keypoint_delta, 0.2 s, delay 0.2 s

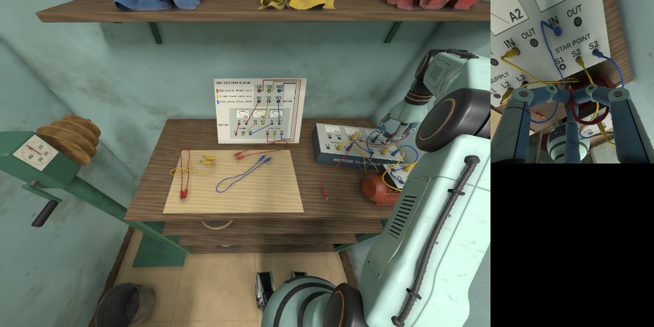R 557 444 455, 9 99 -13, 48 -16 -86, 7, tips 0 -12 132, 10 4 132, -9 6 132. Base. Camera 1521, 0 80 60, 100 0 0

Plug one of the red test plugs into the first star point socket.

R509499489495500502469504508t500515488i483492485m518491485 B500500500
